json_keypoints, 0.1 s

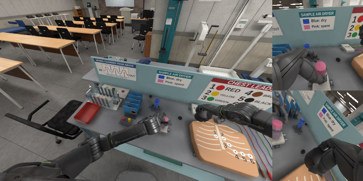R 446 -364 194, 0 0 -100, 96 27 0, 48, tips 12 8 105, 18 69 105, 4 70 105, -10 63 102, -23 65 92. L 436 -162 136, 5 -60 -80, -100 -7 0, 51, tips 13 -7 105, 20 -71 105, 5 -71 105, -8 -34 56, -18 -33 50. Base. Camera 134 3 692, 71 5 -71, 7 -100 0
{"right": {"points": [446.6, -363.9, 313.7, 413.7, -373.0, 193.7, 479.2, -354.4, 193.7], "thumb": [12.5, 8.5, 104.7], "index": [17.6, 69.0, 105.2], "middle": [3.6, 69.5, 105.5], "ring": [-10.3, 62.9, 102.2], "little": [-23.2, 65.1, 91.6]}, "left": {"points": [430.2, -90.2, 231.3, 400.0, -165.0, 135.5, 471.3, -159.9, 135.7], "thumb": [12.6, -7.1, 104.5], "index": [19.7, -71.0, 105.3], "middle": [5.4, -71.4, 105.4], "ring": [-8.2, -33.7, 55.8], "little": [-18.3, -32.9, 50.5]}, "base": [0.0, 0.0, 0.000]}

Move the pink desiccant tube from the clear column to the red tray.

{"right": {"points": [446.7, -363.5, 313.9, 420.8, -370.6, 193.9, 472.1, -356.1, 193.8], "thumb": [13.5, 34.1, 99.8], "index": [16.6, 54.9, 103.2], "middle": [3.6, 60.7, 103.4], "ring": [-10.3, 60.9, 101.4], "little": [-23.2, 65.4, 91.7]}, "left": {"points": [430.2, -92.8, 227.0, 399.8, -167.7, 131.2, 471.6, -162.5, 131.5], "thumb": [12.7, -7.1, 104.5], "index": [19.6, -71.2, 105.3], "middle": [5.4, -70.7, 104.9], "ring": [-8.3, -33.7, 56.1], "little": [-17.6, -32.9, 50.3]}, "base": [-0.1, 0.1, 0.000]}
